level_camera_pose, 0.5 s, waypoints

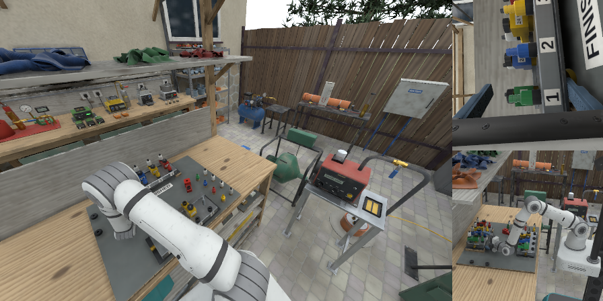R -489 637 536, -32 -1 95, 0 100 1, 110. Base. Camera 728, 0 58 81, 100 0 0
R378659384468499595500600501110 B500500500

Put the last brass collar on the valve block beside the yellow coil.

R377659386468499595500600501110
